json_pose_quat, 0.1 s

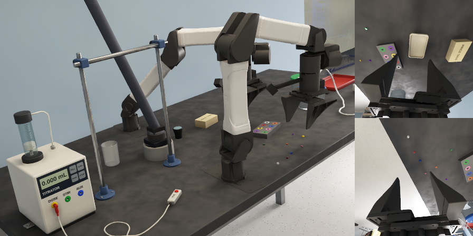R 286 -340 112, -2 3 -100, 6 100 3, 75. L 298 -56 99, 2 3 -100, -2 100 3, 75. Camera -646 -1149 573, 51 80 -32, 82 -57 -11
{"right": {"position": [0.286, -0.340, 0.112], "rotation": [0.011, -0.031, -0.999, -0.016], "gripper": 0.075}, "left": {"position": [0.298, -0.056, 0.099], "rotation": [0.011, -0.011, 1.000, 0.017], "gripper": 0.075}}

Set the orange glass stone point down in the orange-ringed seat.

{"right": {"gripper": 0.071}}
